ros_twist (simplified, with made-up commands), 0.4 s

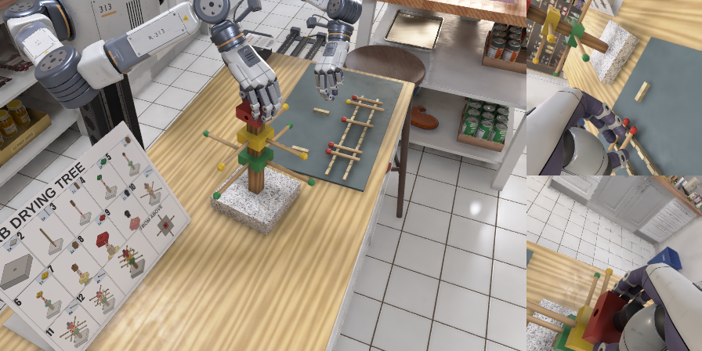R 672 -36 289, 0 0 -100, 100 3 0, 53, tips 14 12 124, 21 80 125, 5 79 125, -13 82 121, -28 75 109. L 634 296 137, 33 3 -94, -9 100 0, 14, tips 15 -33 125, 23 -61 126, 6 -61 126, -10 -40 67, -22 -39 60. Base. Camera 1229 -622 882, -48 52 -70, 73 68 1

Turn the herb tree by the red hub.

right_twist: {linear: {x: 0.007, y: 0.000, z: 0.000}, angular: {x: 0.00, y: -0.01, z: -0.73}}
right_gripper: {position: 0.037}
right_thumb: {thumb_x: 0.000, thumb_y: 0.000, thumb_z: 0.000}
right_index: {index_x: 0.000, index_y: 0.000, index_z: 0.000}
right_middle: {middle_x: 0.000, middle_y: 0.000, middle_z: 0.000}
right_ring: {ring_x: 0.000, ring_y: -0.004, ring_z: 0.001}
right_little: {little_x: -0.004, little_y: 0.001, little_z: 0.000}
left_twist: {linear: {x: 0.028, y: 0.215, z: -0.089}, angular: {x: -0.01, y: 0.00, z: 0.36}}
left_gripper: {position: 0.014}
left_thumb: {thumb_x: 0.000, thumb_y: 0.000, thumb_z: 0.000}
left_index: {index_x: 0.000, index_y: 0.000, index_z: 0.000}
left_middle: {middle_x: 0.000, middle_y: 0.000, middle_z: 0.000}
left_ring: {ring_x: 0.000, ring_y: 0.000, ring_z: 0.000}
left_little: {little_x: 0.000, little_y: 0.000, little_z: 0.000}
cmd_vel: {linear: {x: 0.000, y: 0.000}, angular: {z: 0.000}}
